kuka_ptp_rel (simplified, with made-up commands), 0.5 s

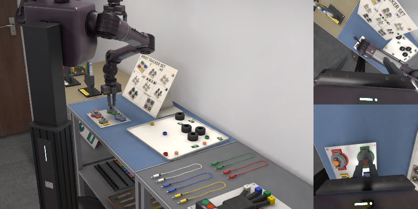R joints 64 15 -104 80 -65 -22 -81, 404 -28 60, 0 0 -100, 81 -59 0, 18. L joints 153 -5 -130 95 -36 58 -164, 440 -48 501, 0 0 -100, 0 -100 0, 110. Torso joints 856. Base. Camera -1491 -1171 971, 84 38 -38, 41 -91 0

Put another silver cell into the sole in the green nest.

R: PTP_REL {A1 -1.47, A2 -1.11, A3 -1.06, A4 -3.11, A5 2.33, A6 0.06, A7 -1.98}
R: GRIP(0.0)
L: PTP_REL {A1 -0.04, A2 -0.03, A3 -0.05, A4 -0.07, A5 0.02, A6 0.02, A7 -0.04}
